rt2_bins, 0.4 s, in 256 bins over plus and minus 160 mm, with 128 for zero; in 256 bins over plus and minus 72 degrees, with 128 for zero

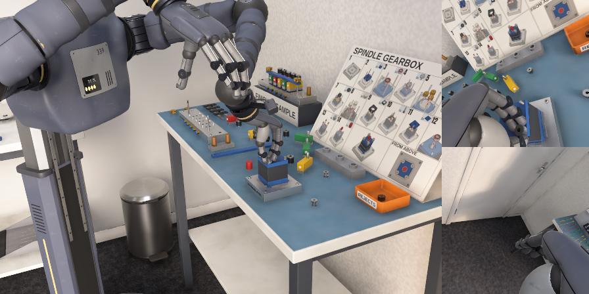R 560 -183 383, 0 0 -100, 100 0 0, 96, tips 15 -12 123, 21 106 124, 4 106 125, -13 107 122, -28 104 102. L 503 161 108, -1 0 -100, -30 -95 0, 10, tips 15 -33 125, 24 -58 126, 7 -58 126, -10 -40 66, -22 -39 60. Base. Camera 939 -806 575, -47 80 -38, 87 49 -5

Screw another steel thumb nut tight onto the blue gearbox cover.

0 128 128 128 128 128 128 0 128 128 128 128 128 128 128 128 128 128 128 128 128 128 128 128 128 128 127 128 45 255 129 122 126 128 130 127 127 131 127 128 128 125 129 127 125 128 128 128
